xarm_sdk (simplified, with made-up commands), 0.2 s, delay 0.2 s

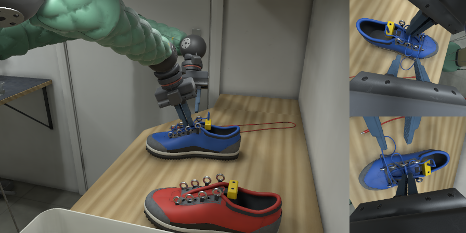R 770 208 108, 34 6 -94, 94 1 34, 4. L 765 295 116, 0 -57 -82, -100 -1 0, 36. Base. Camera 862 -610 467, -15 91 -38, 99 15 -1
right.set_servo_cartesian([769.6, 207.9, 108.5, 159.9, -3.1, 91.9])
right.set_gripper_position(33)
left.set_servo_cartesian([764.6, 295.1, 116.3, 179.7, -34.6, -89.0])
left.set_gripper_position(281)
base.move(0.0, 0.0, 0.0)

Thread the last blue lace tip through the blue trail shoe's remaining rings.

right.set_servo_cartesian([769.0, 194.5, 116.9, 159.8, -1.6, 91.6])
right.set_gripper_position(0)
left.set_servo_cartesian([764.8, 294.6, 116.3, 179.7, -34.6, -89.0])
base.move(-0.1, 0.0, 0.0)
